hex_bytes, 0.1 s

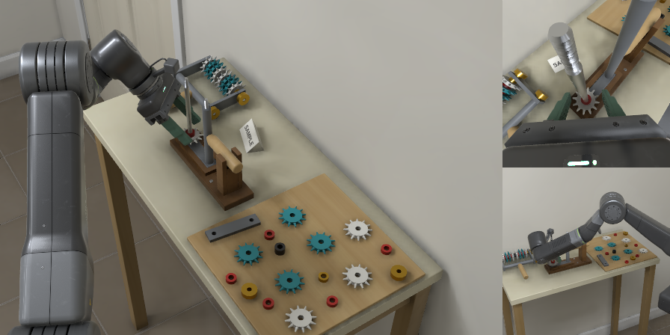R -133 1042 1193, 62 77 -14, -21 0 -98, 59. Camera 1102, 0 70 72, 100 0 0

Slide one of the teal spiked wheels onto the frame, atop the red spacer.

8008008008008008005D2
